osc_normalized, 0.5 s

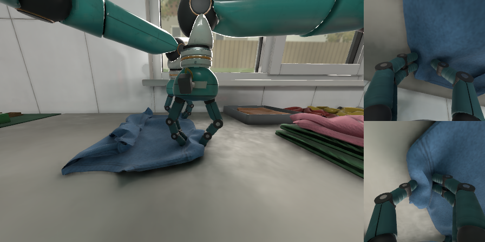R 437 -25 798, 0 1 -100, 26 97 1, 28, tips 0 -22 145, 12 22 146, -12 23 146. L 680 9 801, 23 -4 -97, -24 97 -10, 25, tips 0 21 145, 12 -21 146, -12 -21 146. Base. Head 0 15. Camera 182 0 908, 97 0 -26, 0 -100 0

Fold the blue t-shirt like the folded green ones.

[0.005, 0.031, 0.003, 0.000, 0.000, 0.000, 1.00, 0.000, 0.121, -0.049, 0.000, -0.111, -0.032, 0.000, -0.110, -0.034, -0.004, 0.020, -0.001, 0.000, 0.000, 0.000, 1.00, 0.000, -0.110, -0.039, 0.000, 0.101, -0.025, 0.000, 0.096, -0.026, 0.000, 0.000, 0.000, 0.000, 0.000]
